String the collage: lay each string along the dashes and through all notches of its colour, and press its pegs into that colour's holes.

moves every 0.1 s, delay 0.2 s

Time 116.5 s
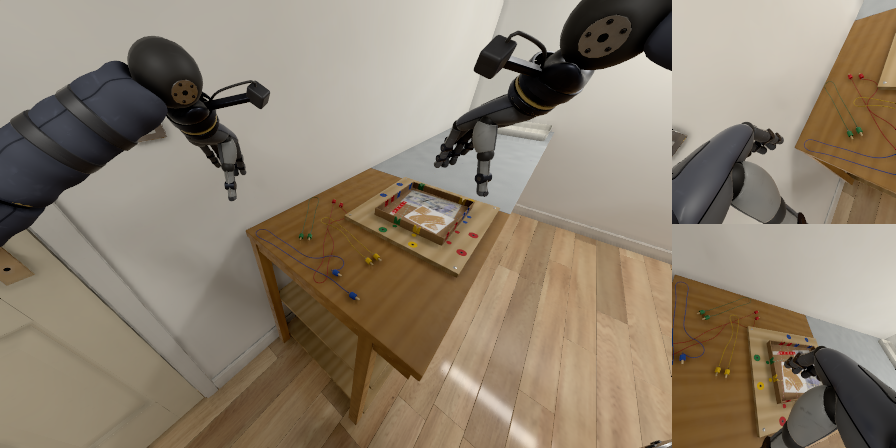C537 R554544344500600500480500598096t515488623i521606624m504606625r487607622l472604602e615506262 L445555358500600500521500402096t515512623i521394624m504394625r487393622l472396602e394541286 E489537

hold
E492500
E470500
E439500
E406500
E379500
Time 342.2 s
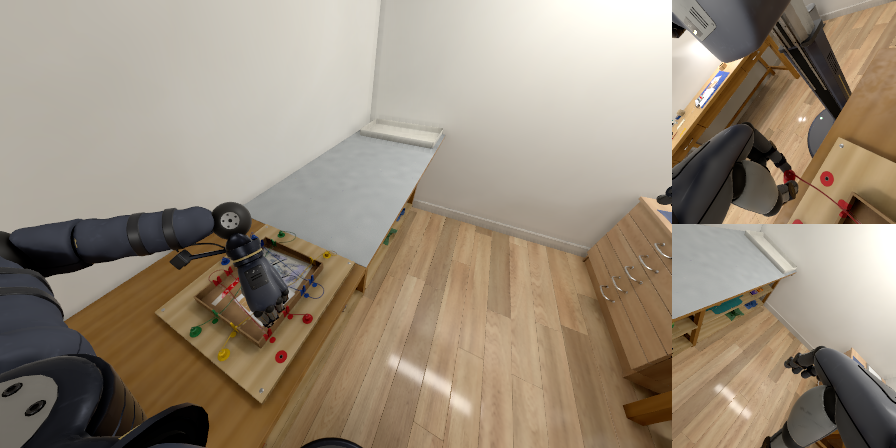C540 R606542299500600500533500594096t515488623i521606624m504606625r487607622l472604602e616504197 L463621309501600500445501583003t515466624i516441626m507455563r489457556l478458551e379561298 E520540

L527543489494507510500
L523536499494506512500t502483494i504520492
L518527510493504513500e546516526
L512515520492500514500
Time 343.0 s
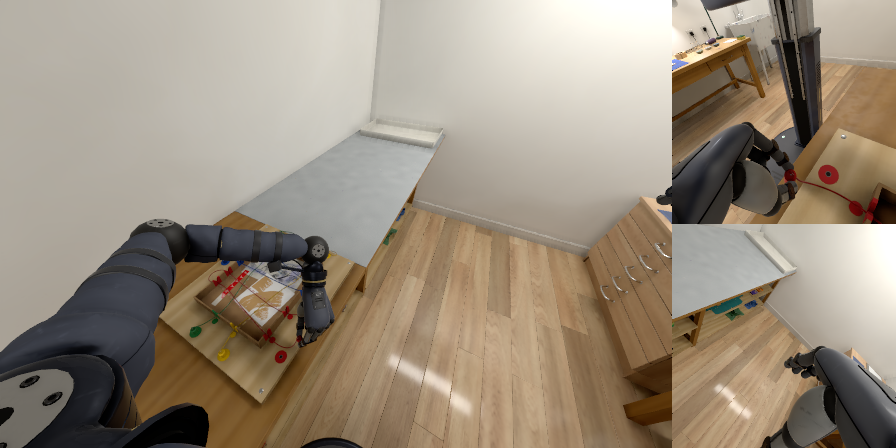C540 R606543299500600500533500594096t515488623i521606624m504606625r487607622l472604602e615504197 L476646311463590477454503589003t514466624i520442626m507455563r489457556l478458551e415578324 E520540

L482504484496499512500
L489503490498500507500t505483494
L496501497t502482494
hold
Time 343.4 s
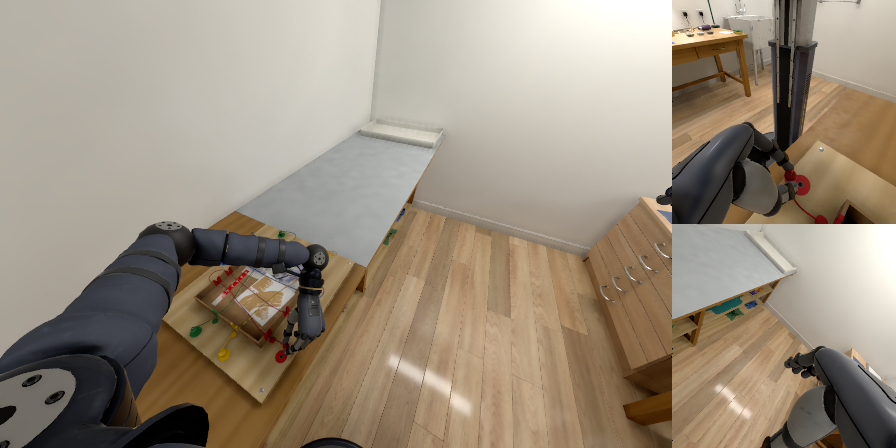C540 R606543299500600500533500594096t515488623i521606624m504606625r487607622l472604602e616504198 L468648306446579470452500588003t515466624i520442626m507455563r489457556l478458551e417579325 E520540

hold
Li499519492
Lt503485495i499517493
Lt504485496i501516494
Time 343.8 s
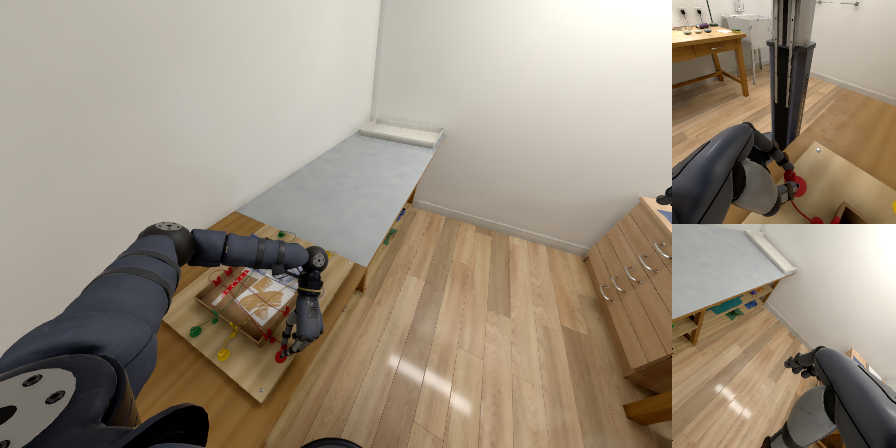C540 R606543299500600500533500594096t515488623i521606624m504606625r487607622l472604602e616504197 L468648306446579471452500588002t513466624i519442626m507455563r489457556l478458551e416579325 E520540

Lt504486496i503515495
Lt503486496i502514495
Li502514495
L499500499t503487496
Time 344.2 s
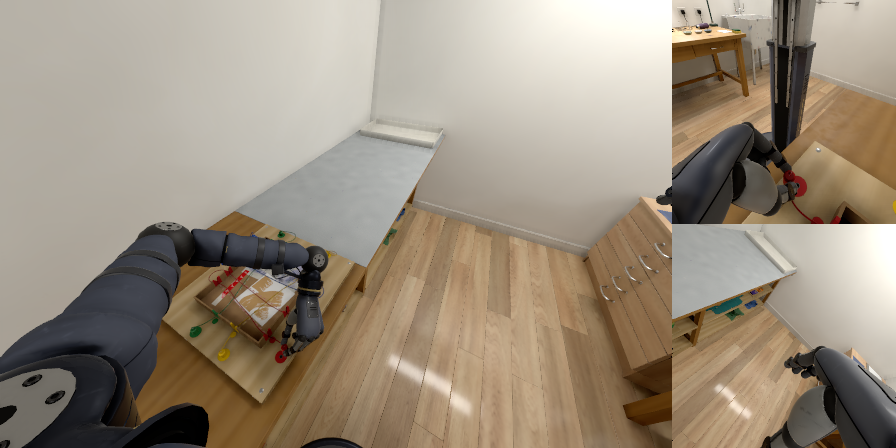C540 R606543299500600500533500594096t515488623i521606624m504606625r487607622l472604602e616504197 L468648306446579471452500588003t514467624i516442626m507455563r489457556l478458551e416579325 E520540

L496501497501500500500
L493503495502500501500i502513495
L493504495503500501500
L494503496503500501500
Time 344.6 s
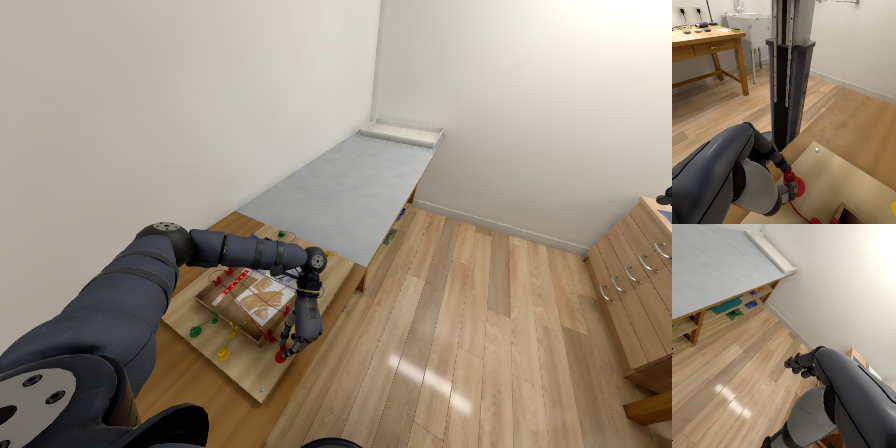C540 R606543299500600500533500594096t515488623i521606624m504606625r487607622l472604602e615504197 L467648305446579471452499588004t514467624i516442626m507455563r489457556l478458551e416579324 E520540

L497503498
L499503499e501498501
L500504500
L500504500
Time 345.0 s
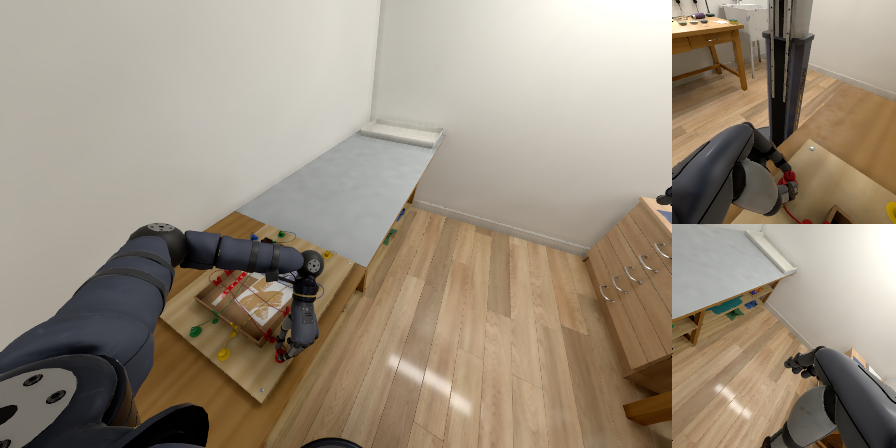C540 R606543299500600500533500594096t515488623i521606624m504606625r487607622l472604602e616504198 L465650304445579474452496588004t514467624i516442626m507455563r489457556l478458551e414579323 E520540

L500504500
L500504500
hold
hold
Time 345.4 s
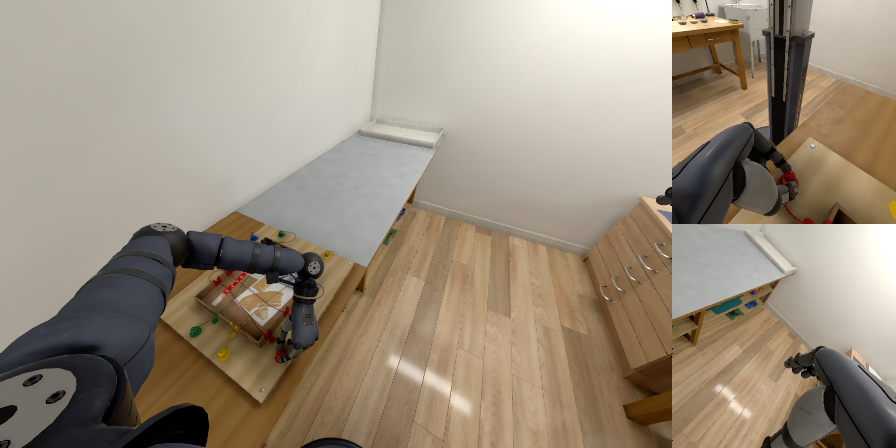C540 R606543299500600500533500594096t515488623i521606624m504606625r487607622l472604602e616504197 L465651304445579474452496588004t515467624i516442626m507455563r489457556l478458551e414579324 E520540

hold
L499504500t501484495i503516494l501500501
L499506501t503473489i505527488m500500501r500500501
L499508501t504463482i507536480
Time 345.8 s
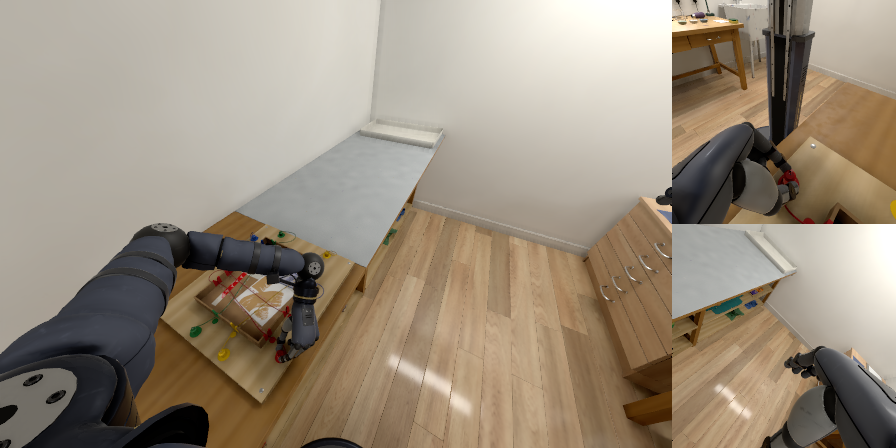C540 R606543299500600500533500594096t515488623i521606624m504606625r487607622l472604602e615505198 L465652304445579474452496588003t515467624i516442625m507455563r489457556l478458551e414580324 E520540

L499510501
L498511502i507536479m500500499r500500499
L498511502t504464482
L498510502
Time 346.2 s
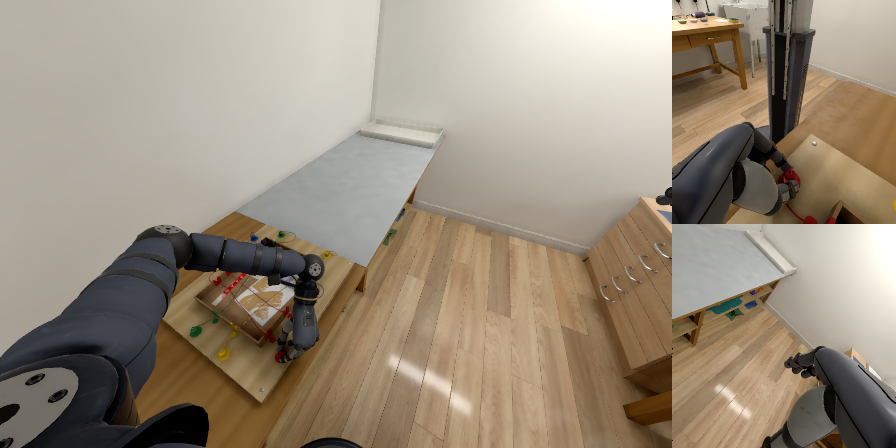C540 R606543299500600500533500594096t515488623i521606624m504606625r487607622l472604602e615505198 L465654305445579474452496588002t516466624i517442626m507455564r490457557l478458551e415581324 E520540

hold
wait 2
L497508502
L497509502
hold
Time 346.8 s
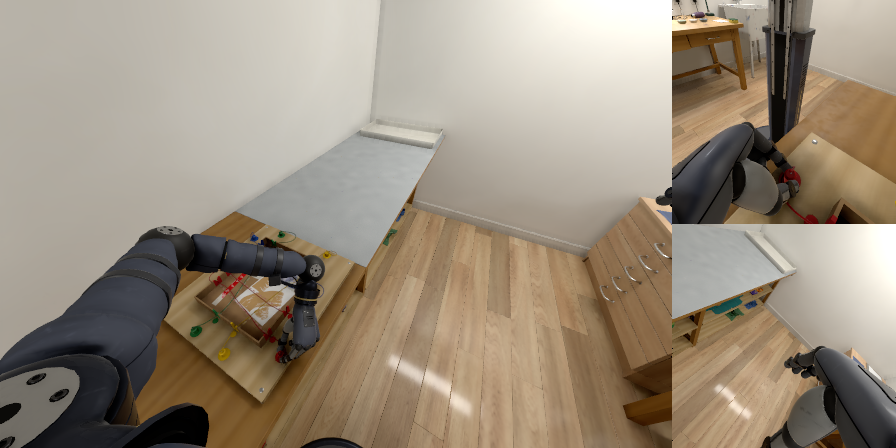C540 R606543299500600500533500594096t515488623i521606624m504606625r487607622l472604602e615505198 L465655305445579473452496588002t516466624i517442625m507455563r490457556l478458551e416581324 E520540

L497510502
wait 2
L498505501t503467485i506533482m499500501
L499500500500500500500t500482493i502517492m499500502r500501502l500500502
L499500500t499501499i499497499m500501506r500502506l501503505
L500499500t499508500i499490500m500501510r500502508l501502504
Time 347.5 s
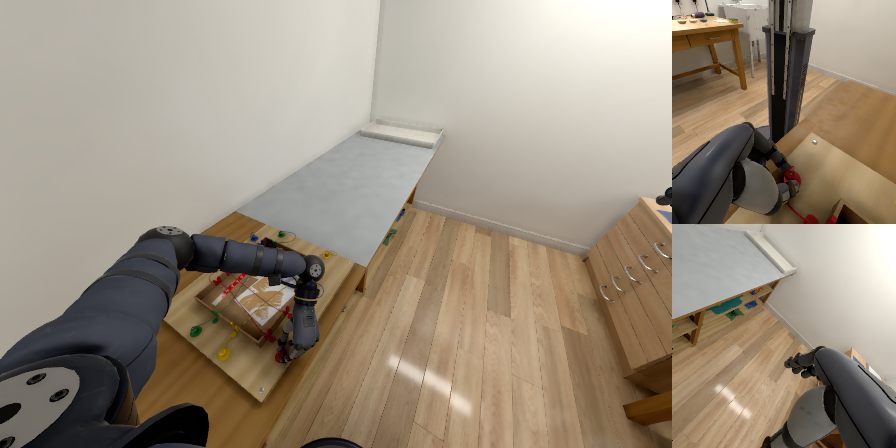C540 R606543299500600500533500594096t515488623i521606624m504606625r487607622l472604602e615505198 L465654305445579474452496588002t516466624i516442625m506456563r490457556l478458551e416581324 E520540

L500491500501499499500t499509500i499490500l500501503
L499484501501498497500t500507501r500500504l500500502
L497486502502497492500t500502500i500498500r500500502
L495492503503495488500l500500502
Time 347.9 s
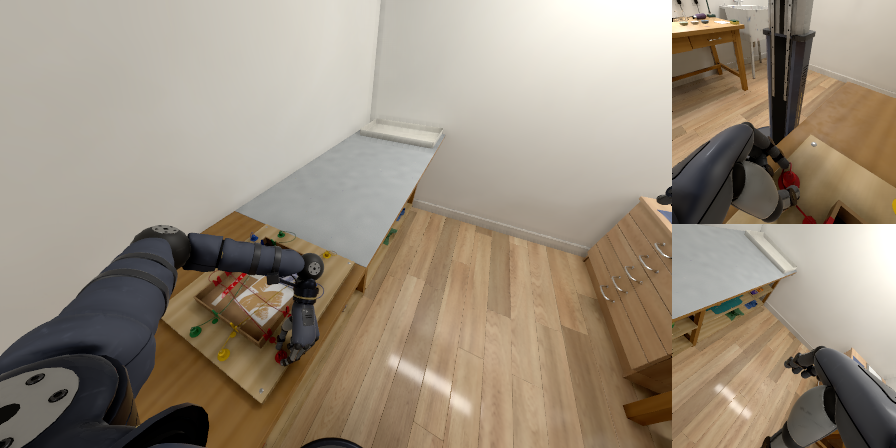C540 R606543299500600500533500594096t515488623i521606624m504606625r487607622l472604602e615504197 L465652304446580473452496587014t515474624i515433625m506457573r490460564l478461556e414581323 E520540

L494495503504494486500t500499500
L493497503504494486500l501500502
L494497503504494486500l501500501e473490484
L494497503505494485500
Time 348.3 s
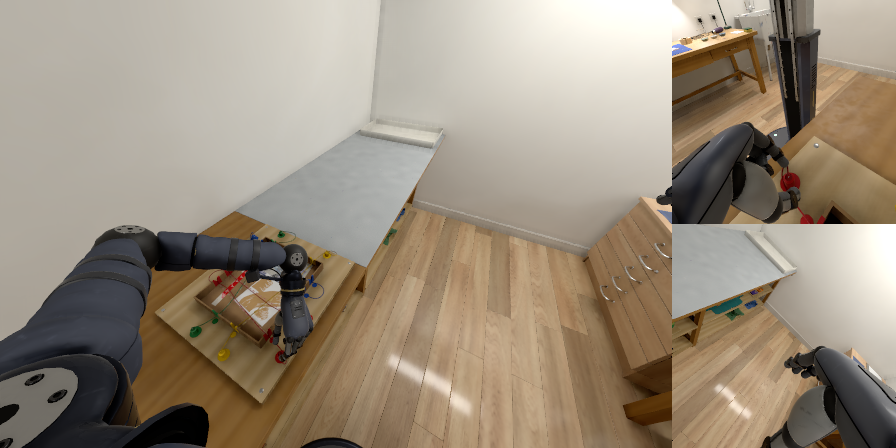C540 R606543299500600500533500594096t515488623i521606624m504606625r487607622l472604602e616504197 L464648306463589474445501584015t515474624i515432625m506457574r490460566l478461559e404577319 E520540

L494497503505495485500
L493498502504495486500
L493499502505495486500
L494499502505496487500
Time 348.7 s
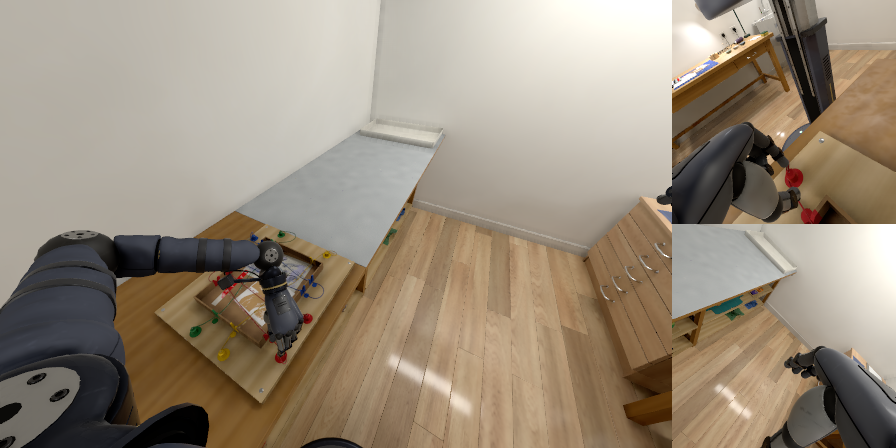C540 R606542299500600500533500594096t515488623i521606624m504606625r487607622l472604602e615504197 L462647307486597479439508579015t515474624i515432625m506457574r490460566l479461559e392573311 E520540

L496499502503498492500
hold
hold
hold
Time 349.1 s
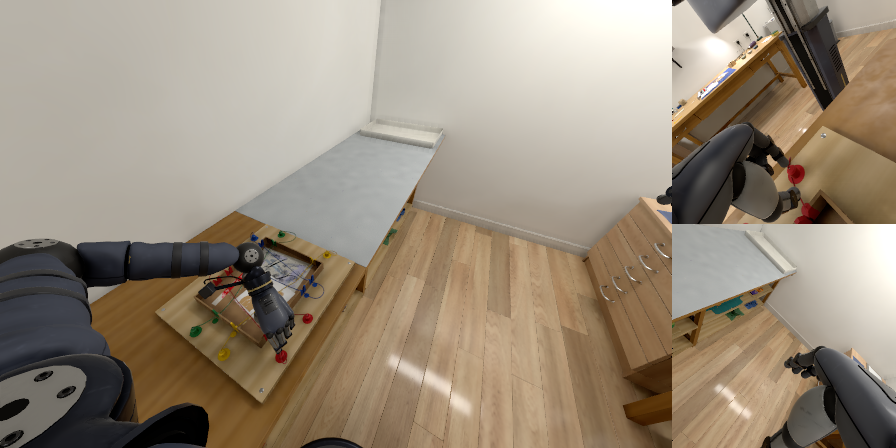C540 R606542299500600500533500594096t515488623i521606624m504606625r487607622l472604602e616504198 L460647308502599484437513577015t515474624i515432625m506457574r490460566l479461559e385570303 E520540

L501505500
L500510500
L500510500
L500507500
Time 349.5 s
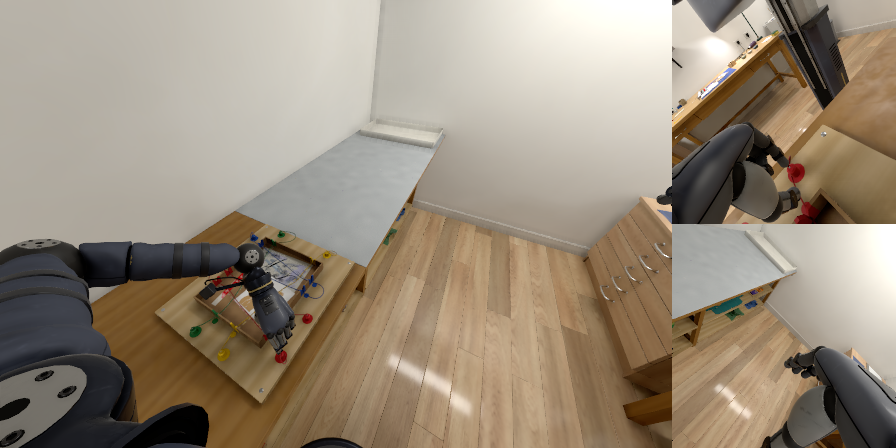C540 R606542299500600500533500594096t515488623i521606624m504606625r487607622l472604602e616504197 L460648308502599484437513577015t515474624i515432625m506457574r490460566l479461559e385571303 E520540

L500506500
L499507501500500500500
L498511502
L497513502i499500501
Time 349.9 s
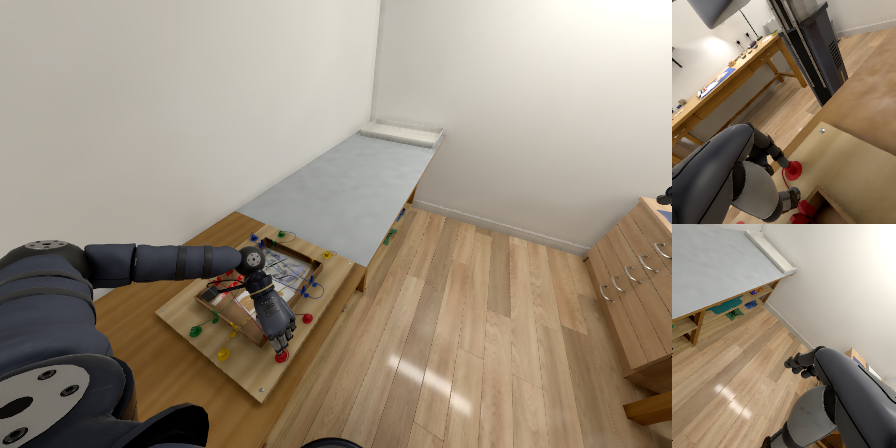C540 R606542299500600500533500594096t515488623i521606624m504606625r487607622l472604602e615504198 L460650309502599484437514577015t515474624i515433625m506457574r490460566l479461559e385572304 E520540

L497513502
hold
hold
hold
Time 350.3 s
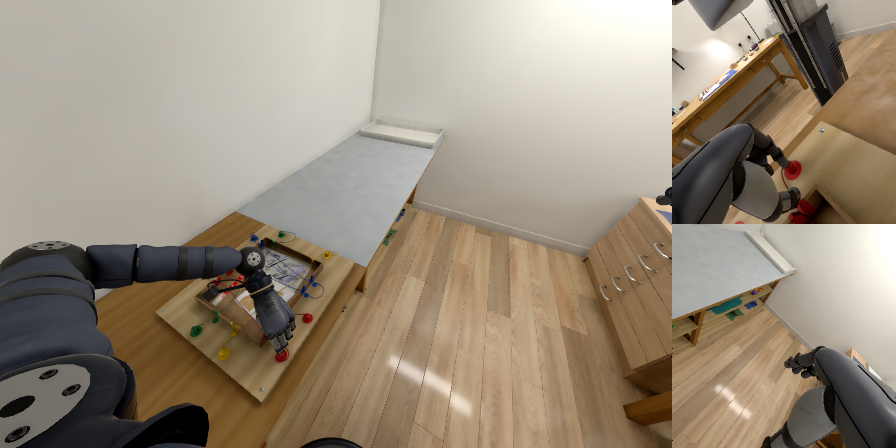C540 R606543299500600500533500594096t515488623i521606624m504606625r487607622l472604602e615505198 L460651309503598482438516576015t515474624i515433625m506457574r490460566l479461559e386573305 E520540

hold
Li499499502
L498509502
L499494501501500501500
L500477499t500505500i499494501
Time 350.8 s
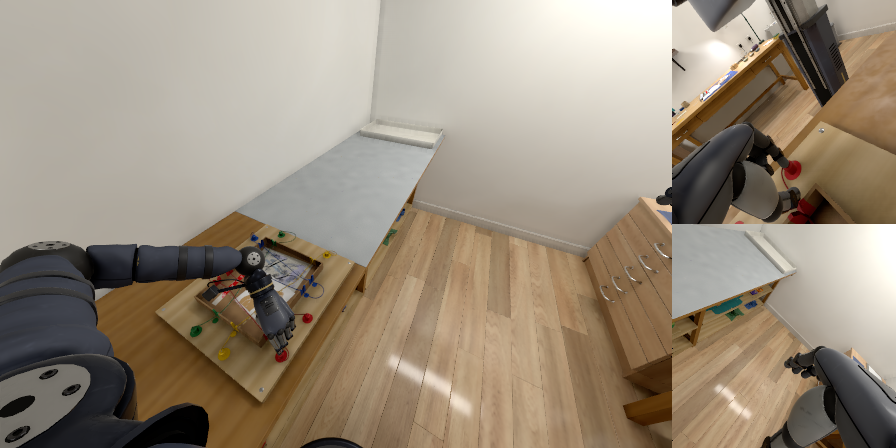C540 R606543299500600500533500594096t515488623i521606624m504606625r487607622l472604602e615505198 L460651309503598482438516576015t515474624i515433625m506457574r490460566l479461559e386573305 E520540

L499463500501498502500t500507500i499491500
L497456503502497504500t500502500i500498499
L495454506502496506500t500507500i500494498e491480493
L492456510503495506500t501502500i501500499
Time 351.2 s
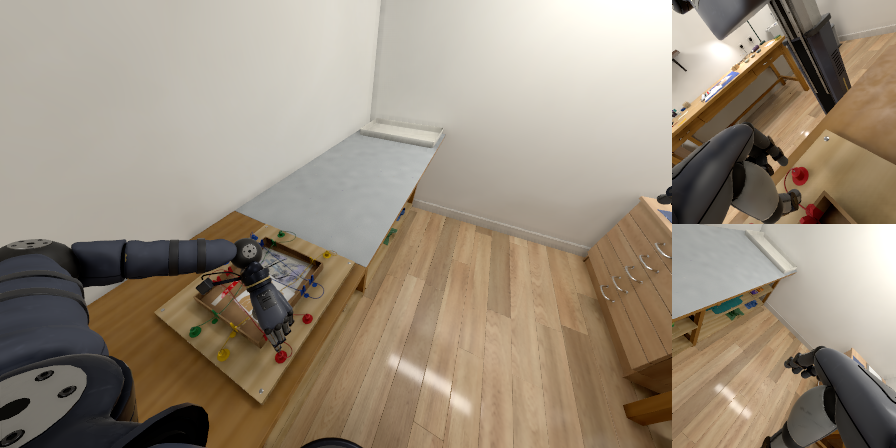C540 R606542299500600500533500594096t515488623i521606624m504606625r487607622l472604602e616504197 L460641308503598482437515576022t515478624i514427627m506457574r490460566l479461559e383569301 E520540

L486463518504494507500t500510500i500491500
L480471525504493508500t500513500i500487500
L475480531505493507500t500512500
L472486534506493507500
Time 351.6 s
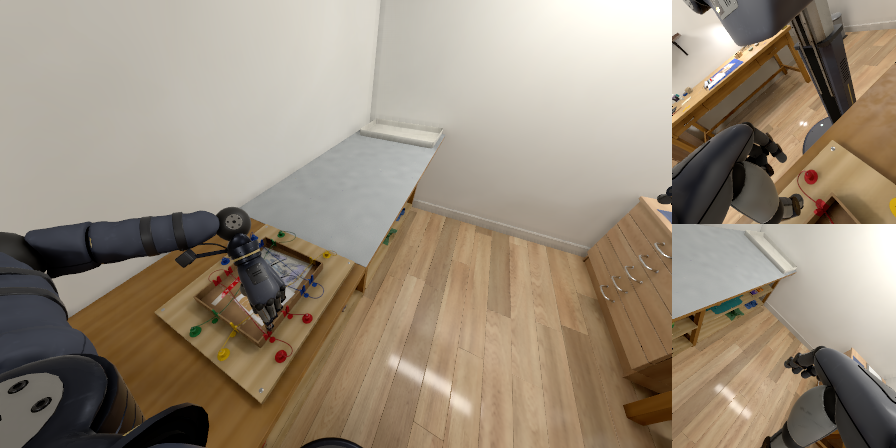C540 R606542299500600500533500594096t515488623i521606624m504606625r487607622l472604602e615504198 L455623314495599488430505571029t515484624i515423626m506457574r490460566l479461559e379562298 E520540

L472489535506493508500
L472490535506494508500
L473491534506494508500
L474491532505494508500
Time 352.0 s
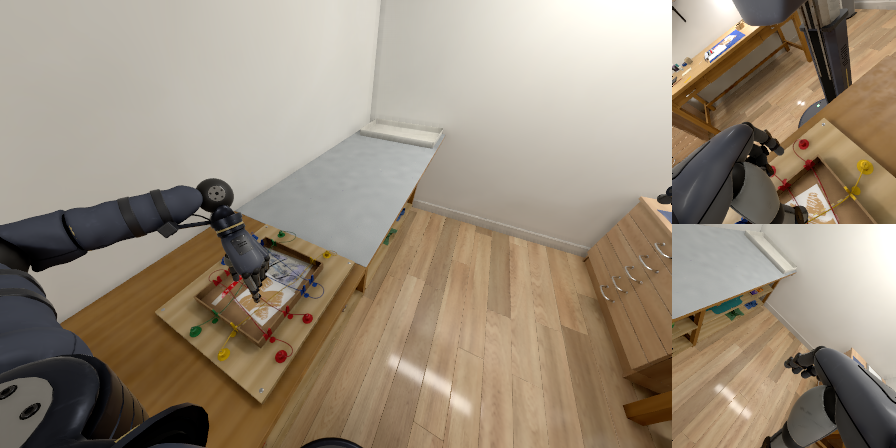C540 R606542299500600500533500594096t515488623i521606624m504606625r487607622l472604602e616504198 L443615329485599494423492563046t515495624i515411625m506457574r490460566l479461559e378560296 E520540

L479493526504495507500
L485495518503497505500
L493497509
hold
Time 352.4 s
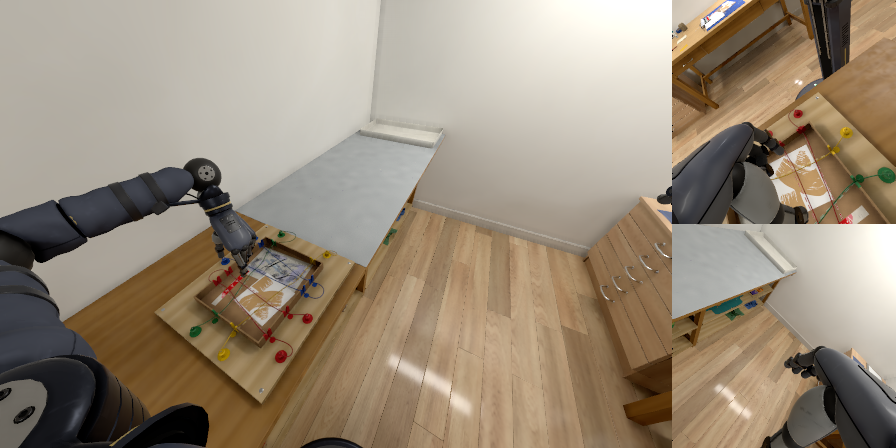C540 R606542299500600500533500594096t515488623i521606624m504606625r487607622l472604602e616504197 L432611342474597500419479555047t515495624i515411625m506457574r490460566l479461559e379559297 E520540

hold
L500501500500499500500
hold
L500500500500500500500
